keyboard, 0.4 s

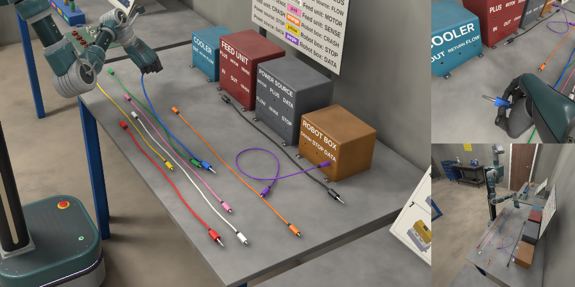R -224 932 1814, 9 89 44, 78 22 -59, 4, tips 17 33 106, 18 60 108, 6 45 63, -10 44 55, -22 42 51. Base. Camera 989, 0 57 82, 100 0 0

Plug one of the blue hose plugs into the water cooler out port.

> d56 f3 w66 i1 e18 j2 x4
